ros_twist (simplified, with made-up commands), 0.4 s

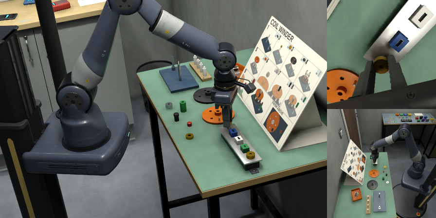R 523 52 60, 0 0 -100, -13 -99 0, 23. Base. Camera 694 -1389 968, -22 84 -50, 98 19 -10

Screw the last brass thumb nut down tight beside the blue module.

twist: {linear: {x: -0.002, y: -0.003, z: -0.014}, angular: {x: 0.00, y: 0.00, z: 0.00}}
gripper: {position: 0.000}
cmd_vel: {linear: {x: 0.000, y: 0.000}, angular: {z: 0.000}}
